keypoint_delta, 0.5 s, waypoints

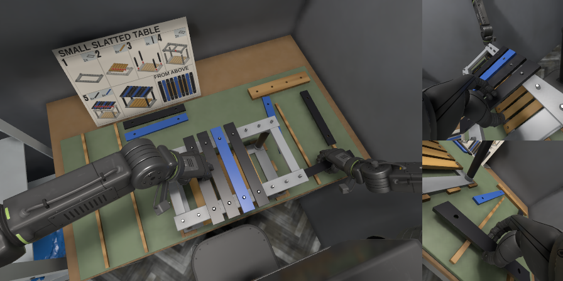R 403 798 241, 0 100 0, -40 0 92, 25, tips 12 20 104, 20 57 106, 5 57 105, -9 36 47, -18 35 43. L -32 596 143, -8 100 -3, -93 -9 -35, 36, tips 13 -15 105, 20 -64 106, 5 -65 106, -8 -33 55, -18 -33 50. Base. Camera 847, 2 92 38, 100 -2 0

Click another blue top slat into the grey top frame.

R497390512502500518499500482t501522493i499489496m499489496r500501500l500500500 L448486574520501481493499509t500500500i501500500m500501500r500500500l500500500 B500500500
